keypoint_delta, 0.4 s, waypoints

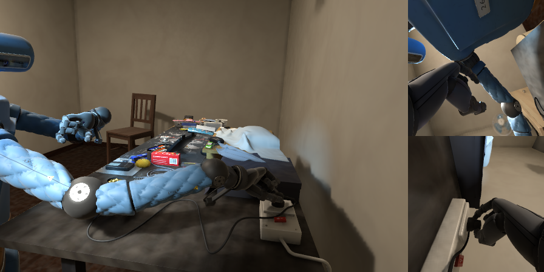R 218 322 680, 81 56 -16, 34 -22 92, 3, tips 9 41 119, 26 77 125, 6 45 63, -14 43 57. L -388 190 783, 48 20 -85, 84 16 51, 32, tips 17 -13 123, 26 -79 125, 6 -44 75, -13 -41 66. Camera 390, 1 21 98, 100 -4 0

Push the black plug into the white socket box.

R500492502504495503500498495t512530484i495447476m500500500r500500499 L500500499505500503497499499t500500500i500500500m500500501r500500500
